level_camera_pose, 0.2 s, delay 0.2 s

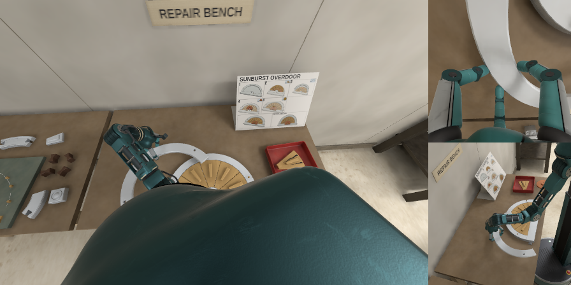R -302 692 347, 0 100 -1, -46 -1 -89, 53, tips 0 -31 151, 38 22 153, -26 15 150. Base. Head -37 61. Camera 1620, 0 87 49, 100 0 0
R425673337500600499454499411053t500500500i500500500m500500500 B500500500 E500500

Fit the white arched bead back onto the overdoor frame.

R447673337500600497438497421039t501507498i475484491m514502496
